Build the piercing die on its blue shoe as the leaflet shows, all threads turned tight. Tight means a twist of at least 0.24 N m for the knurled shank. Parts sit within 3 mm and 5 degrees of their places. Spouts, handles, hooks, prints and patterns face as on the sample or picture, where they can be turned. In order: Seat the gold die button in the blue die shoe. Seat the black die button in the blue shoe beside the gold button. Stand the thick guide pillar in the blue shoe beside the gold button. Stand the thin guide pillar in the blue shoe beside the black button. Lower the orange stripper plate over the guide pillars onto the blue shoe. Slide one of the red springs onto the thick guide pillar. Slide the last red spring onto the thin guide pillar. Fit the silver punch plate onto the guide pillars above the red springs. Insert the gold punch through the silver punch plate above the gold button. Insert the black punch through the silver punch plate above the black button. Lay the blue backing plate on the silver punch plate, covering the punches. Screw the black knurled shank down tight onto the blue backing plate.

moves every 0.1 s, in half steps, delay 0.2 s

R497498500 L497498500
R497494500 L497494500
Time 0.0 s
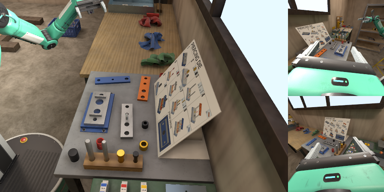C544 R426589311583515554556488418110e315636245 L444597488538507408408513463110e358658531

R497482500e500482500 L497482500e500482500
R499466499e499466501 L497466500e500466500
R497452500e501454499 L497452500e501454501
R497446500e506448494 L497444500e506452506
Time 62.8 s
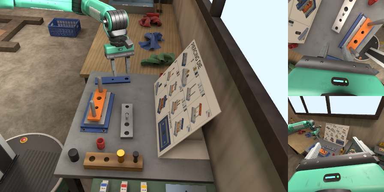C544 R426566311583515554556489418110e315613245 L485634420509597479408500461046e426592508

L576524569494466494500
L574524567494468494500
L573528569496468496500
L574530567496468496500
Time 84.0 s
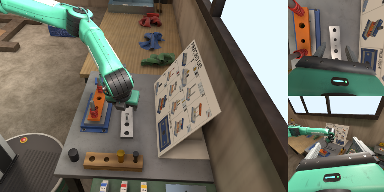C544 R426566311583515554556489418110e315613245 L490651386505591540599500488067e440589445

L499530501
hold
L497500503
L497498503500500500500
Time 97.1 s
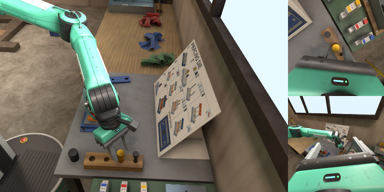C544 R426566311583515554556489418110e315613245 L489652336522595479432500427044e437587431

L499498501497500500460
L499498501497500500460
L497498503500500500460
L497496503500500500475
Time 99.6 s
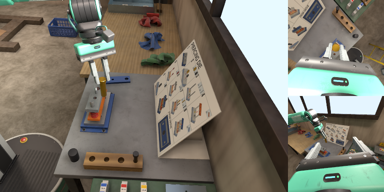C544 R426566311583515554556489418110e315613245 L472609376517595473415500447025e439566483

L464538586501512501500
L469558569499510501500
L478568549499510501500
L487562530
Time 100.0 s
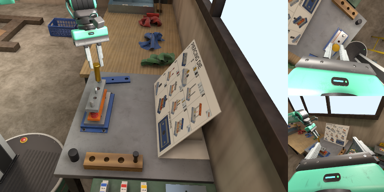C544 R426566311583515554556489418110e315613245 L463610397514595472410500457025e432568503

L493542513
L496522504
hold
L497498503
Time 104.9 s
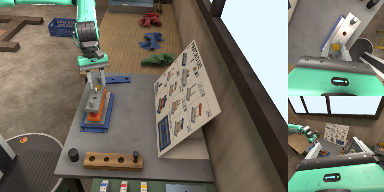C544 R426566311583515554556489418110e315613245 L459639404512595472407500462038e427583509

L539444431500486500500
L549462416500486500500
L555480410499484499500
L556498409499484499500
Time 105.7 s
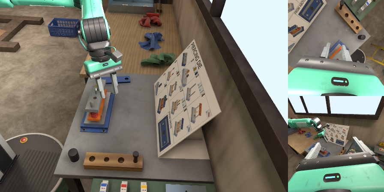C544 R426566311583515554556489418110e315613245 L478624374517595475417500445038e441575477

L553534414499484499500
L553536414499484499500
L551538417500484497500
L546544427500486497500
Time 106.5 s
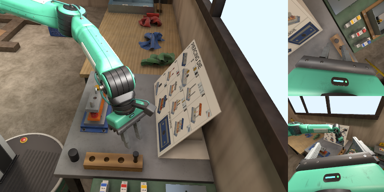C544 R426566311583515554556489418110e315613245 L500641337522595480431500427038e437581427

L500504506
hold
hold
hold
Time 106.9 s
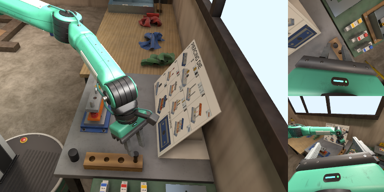C544 R426566311583515554556489418110e315613245 L502645336523595479432500427038e435584424

L497498503
hold
hold
L497498503
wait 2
L497506503
L497516503
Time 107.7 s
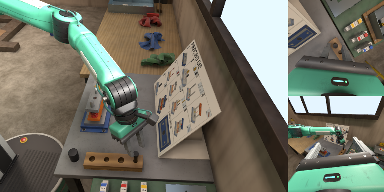C544 R426566311583515554556489418110e315613245 L502645335523595479432500427038e435584424

L500524503
L500524503
L497520503
L496514501501502501500
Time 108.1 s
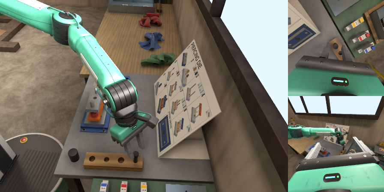C544 R426566311583515554556489418110e315613245 L502648335523595479432500427038e435585423

L497506503
hold
hold
L497496503499500499462
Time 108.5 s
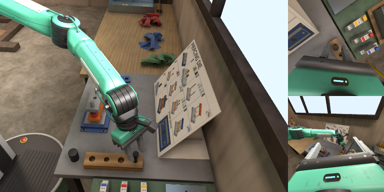C544 R426566311583515554556489418110e315613245 L502653335522595479431500427038e434587421

hold
L497498503
hold
L497496503
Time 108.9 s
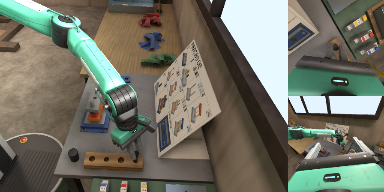C544 R426566311583515554556489418110e315613245 L502652335523595479431500427019e434587422

L497486503
L497470503
L497456503
L494446506
L484432518500504500500
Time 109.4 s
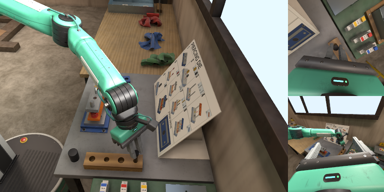C544 R426566311583515554556489418110e315613245 L502650335523595479431500427019e435586423

L473420535500508500500
L458422555500510500500
L447432569500512500500
L440440576501514501500
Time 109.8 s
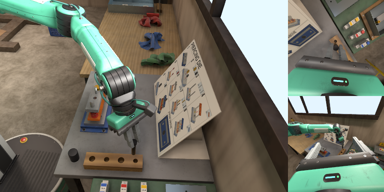C544 R426566311583515554556489418110e315613245 L499636339522595478429501429019e438579431

L437446578501514501500
L435452580500514503500
L434458584500514503500
L432462585500514500500
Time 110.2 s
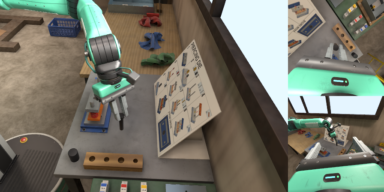C544 R426566311583515554556489418110e315613245 L487623354521595477423501436019e442573455

L432470588500514500500
L432484588501514501500
L432500585500512503500
L440520576500510503500
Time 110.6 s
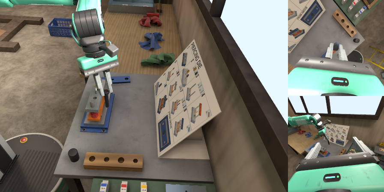C544 R426566311583515554556489418110e315613245 L473615372518595474417501444019e441570477

L451536564501510501500
L470538541
L486532517
L494516506
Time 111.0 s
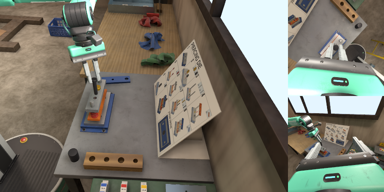C544 R426566311583515554556489418110e315613245 L461619388516595473413501451019e436573495

L497504503
hold
hold
hold
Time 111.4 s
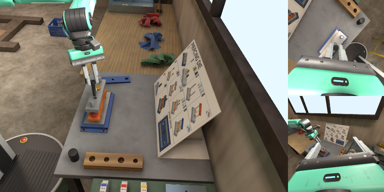C544 R426566311583515554556489418110e315613245 L459623390515595473412500452019e434576497

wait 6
L499506501499500499500
L497512503
L497514503
L497510503
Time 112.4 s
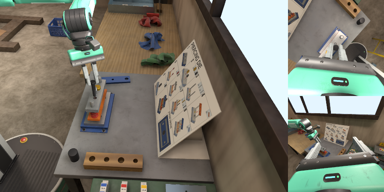C544 R426566311583515554556489418110e315613245 L459624390515595473412501452019e434576497

L499510501
L499508501
hold
hold
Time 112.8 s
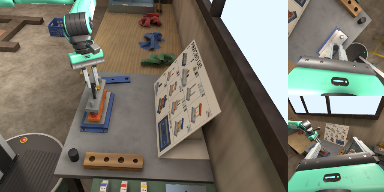C544 R426566311583515554556489418110e315613245 L459627390515595473412501452019e434578497

hold
L497508503
L497518503
L499528501
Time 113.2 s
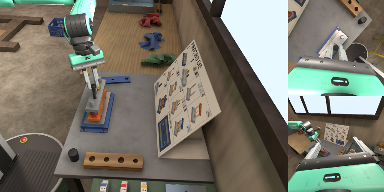C544 R426566311583515554556489418110e315613245 L459628390515595473412501452019e434578497

L500532503
L499534501
L499536501
L499530501e499510501
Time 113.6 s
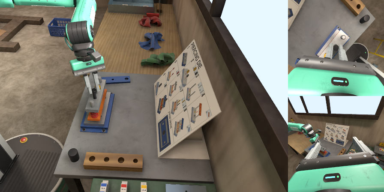C544 R426566311583515554556489418110e315613245 L459633390515595473412500452019e434581497

L499522501
L499516501
L500512503
L500506503
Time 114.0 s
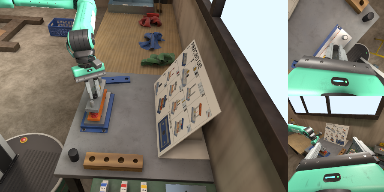C544 R426566311583515554556489418110e315613245 L459641390515595473412500452019e433584497

hold
hold
L500502503
L500500503500500500513
hold
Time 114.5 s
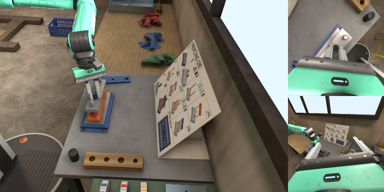C544 R426566311583515554556489418110e315613245 L459642390515595473412500452019e433585497

hold
L496500501
L496498501
L496488501
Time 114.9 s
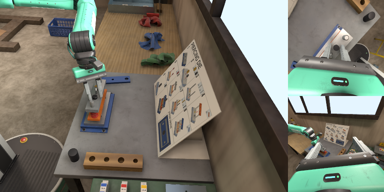C544 R426566311583515554556489418110e315613245 L459642390515595473412500452032e433585497

L499472504499498499500
L500446511499492499500
L501428527499484499534
L506424552499472499500
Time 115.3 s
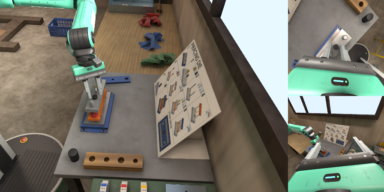C544 R426566311583515554556489418110e315613245 L459639390516595472412500452032e433584497

L510436577499462499500
L513456596497458500500
L514478606497456500500e455486574
L517500609499454499500e451494573
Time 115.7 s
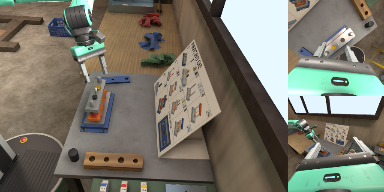C544 R426566311583515554556489418110e315613245 L461623403523594476426501432066e430577506

L517518606500452497500e451504564
L514538601499452499500e453514555
L514554595499452499500e456520546
L513568588500452497500e460526539
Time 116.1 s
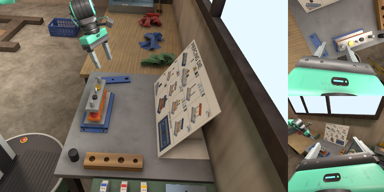C544 R426566311583515554556489418110e315613245 L465624423530594483451500413066e419575522

L510576579500452497500e469528525
L509584567500454497500
L506590555500458497500
L502590540501466499500
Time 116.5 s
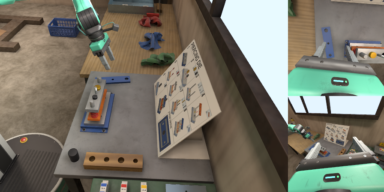C544 R426566311583515554556489418110e315613245 L468640444536593496489499401066e410581531

L503582525501472499500
L501560513500484497500
L500536506
L497514503500500500500
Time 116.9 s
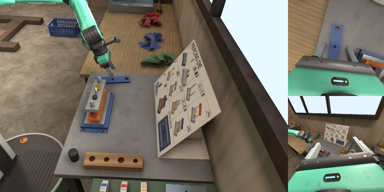C544 R426566311583515554556489418110e315613245 L469659452537593505514500401066e408589531

L497502500
hold
hold
L499498501
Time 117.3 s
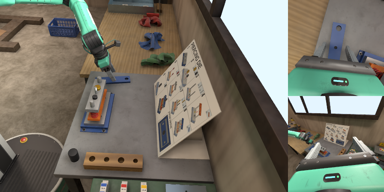C544 R426566311583515554556488418110e315613245 L469662452537593505514500401066e407591531

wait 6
L497508500e504496499
L494516500
L493520498
L493522498
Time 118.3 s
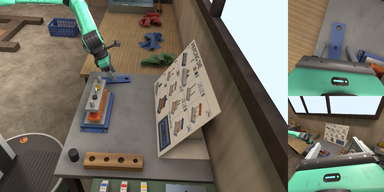C544 R426566311583515554556489418110e315613245 L469663452537593505514500401066e408591531

L497520500
L499514501500500500460
L497506500500500500460
L497500500500500500460
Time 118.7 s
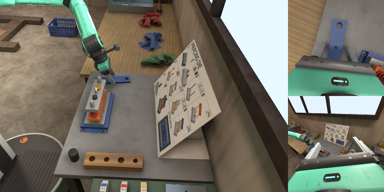C544 R426566311583515554556489418110e315613245 L468667452537593505514500401066e408593530

L499498501500500500490
L499496501500500500490
L497486500500498500490
L497472500500496500500
L500444497500488500500
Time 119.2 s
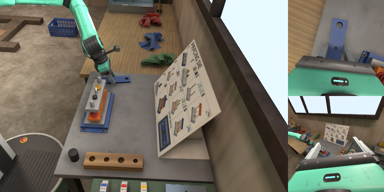C544 R426566311583515554556489418110e315613245 L468669452537593505514500401048e408593530

L497418494499476499500
L496402484499464499500
L496398479500456500500e540472467
L498398469500450500500e550472454
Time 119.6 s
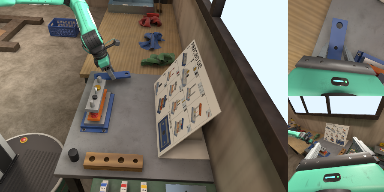C544 R426566311583515554556488418110e315613245 L468659452536593509524500403048e409591530

L498402460500448500500e554478444
L496406450500448500500e559474434
L496412442501446499500e565450423
L495424429501444499500e566424413
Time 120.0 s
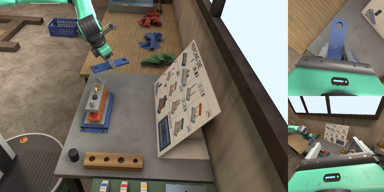C544 R426566311583515554556489418110e315613245 L468638445530593521557500418048e418585521

L494440416500446500500e562412403
Re501496499 L496458407499448499500e554418395
L497476402500448497500e544426390
L496490401500450500500e535432382
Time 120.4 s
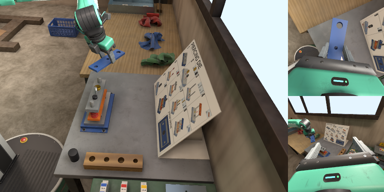C544 R426566311583515554556489418110e315613245 L468624430518593531585501448048e432571503

L496500404500454500500e525444386
L497512417499462499500e517474405
L497522436499472499500e514508422
L498524463499484499500e508518456
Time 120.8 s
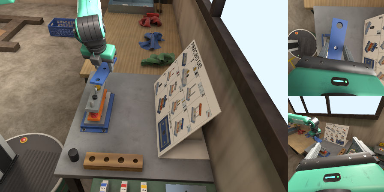C544 R426566311583515554556489418110e315613245 L467622409505593536599501484048e440557478

L497520486e505516476
L497510497500500500500e502510490
Le502506493
hold
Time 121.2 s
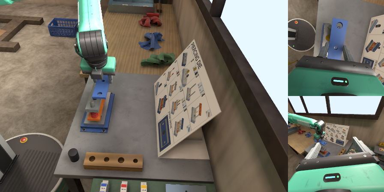C544 R426566311583515554556489418110e315613245 L467628399501593536600500498048e442559468

hold
hold
hold
hold
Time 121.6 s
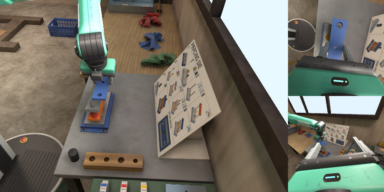C544 R426566311583515554556489418110e315613245 L467628399501593537600500497048e442560467

L487496504
L474500505
L463504505501500499500
L460508505
L470512504
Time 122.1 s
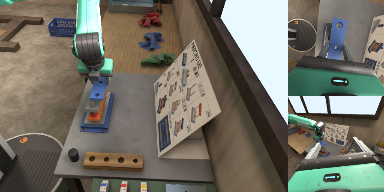C544 R426566311583515554556489418110e315613245 L464629399501593537600500497048e442560469

L486514503
L494512503
L499510501
L499512501
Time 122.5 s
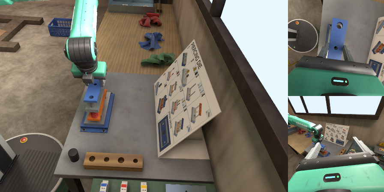C544 R426566311583515554556489418110e315613245 L459633400501593537600500497048e442561470

L496514501
L496514501
L497512503
L500510503
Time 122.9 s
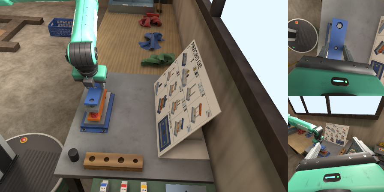C544 R426566311583515554556489418110e315613245 L459637400501593537600500497048e442564469

L500508503
L497504503
hold
hold
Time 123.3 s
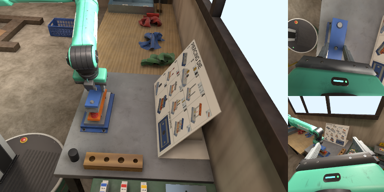C544 R426566311583515554556489418110e315613245 L459639400501593537600500497048e442565469

L499496501
hold
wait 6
L497498503500500500514
hold
